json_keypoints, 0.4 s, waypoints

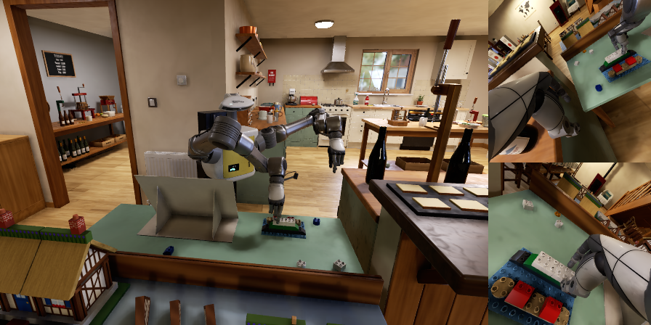R 517 -81 73, 0 0 -100, 68 -73 -1, 18, tips 15 28 134, 16 75 135, 7 49 68, -11 47 60. L 523 287 231, -1 0 -100, -77 64 1, 32, tips 13 -18 134, 16 -84 135, 7 -47 80, -11 -43 72. Base. Camera 1193 -796 637, -75 58 -30, 61 79 0
{"right": {"points": [517.4, -81.1, 193.5, 504.0, -66.8, 73.6, 529.7, -94.7, 73.3], "thumb": [14.8, 27.5, 133.6], "index": [15.8, 74.9, 135.1], "middle": [6.6, 48.5, 67.8], "ring": [-10.7, 46.9, 60.2]}, "left": {"points": [524.7, 286.7, 350.6, 502.9, 303.0, 230.9, 542.9, 270.1, 230.3], "thumb": [13.2, -17.6, 133.7], "index": [16.3, -84.5, 135.3], "middle": [6.6, -46.8, 80.4], "ring": [-10.9, -43.2, 71.6]}, "base": [0.0, 0.0, 0.000]}

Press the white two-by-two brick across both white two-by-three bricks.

{"right": {"points": [550.5, -114.8, 245.4, 528.2, -97.8, 125.5, 571.3, -131.6, 125.2], "thumb": [12.8, 15.5, 133.6], "index": [16.3, 85.4, 135.2], "middle": [6.6, 47.2, 78.9], "ring": [-10.6, 44.1, 70.0]}, "left": {"points": [595.4, 201.9, 315.6, 572.2, 214.4, 195.7, 617.7, 188.8, 195.5], "thumb": [13.3, -17.4, 133.7], "index": [16.3, -85.0, 135.3], "middle": [5.9, -46.8, 80.0], "ring": [-10.9, -43.2, 71.7]}}
